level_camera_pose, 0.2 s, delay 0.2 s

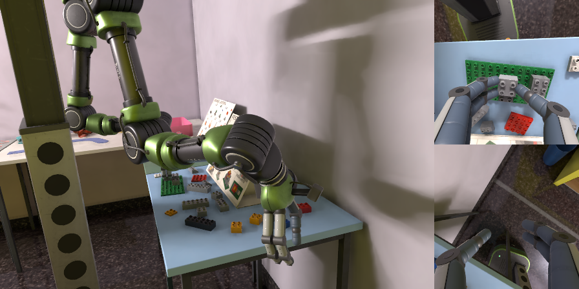R 119 349 509, 16 98 -13, -56 -1 -83, 52, tips 0 -35 145, 12 34 146, -12 34 146. L -238 436 1191, 1 100 -5, -17 5 98, 25, tips 0 23 144, 12 -20 146, -12 -20 146. Base. Camera 492, -2 26 97, 100 6 0
R530587377516598487444499417052t500500500i500500500m500500500 L440609548501600495483505598025t500500500i500500500m500500500 B500500500

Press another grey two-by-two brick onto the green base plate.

Ri500501500m500501500 L441613548500600494483505598011t500478491i500520492m500519493
